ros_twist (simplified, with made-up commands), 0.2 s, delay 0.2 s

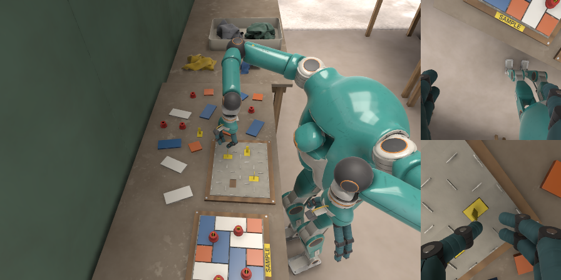R 408 -211 85, 11 -5 -99, 51 -86 10, 20, tips 0 -19 145, 12 18 146, -12 17 147. L 322 346 285, 0 0 -100, 0 -100 0, 126, tips 0 75 145, 12 -74 147, -12 -74 147. Base. Camera 677 599 995, -17 -67 -72, -95 29 -5

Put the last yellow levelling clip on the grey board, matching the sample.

right_twist: {linear: {x: 0.036, y: -0.090, z: 0.006}, angular: {x: 0.00, y: -0.01, z: 0.72}}
right_gripper: {position: 0.020}
right_thumb: {thumb_x: 0.000, thumb_y: 0.000, thumb_z: 0.000}
right_index: {index_x: 0.000, index_y: 0.000, index_z: 0.000}
right_middle: {middle_x: 0.000, middle_y: 0.000, middle_z: 0.000}
left_twist: {linear: {x: 0.000, y: 0.000, z: 0.000}, angular: {x: 0.00, y: 0.00, z: 0.00}}
left_gripper: {position: 0.126}
left_thumb: {thumb_x: 0.000, thumb_y: 0.000, thumb_z: 0.000}
left_index: {index_x: 0.000, index_y: 0.000, index_z: 0.000}
left_middle: {middle_x: 0.000, middle_y: 0.000, middle_z: 0.000}
cmd_vel: {linear: {x: 0.000, y: 0.000}, angular: {z: 0.00}}
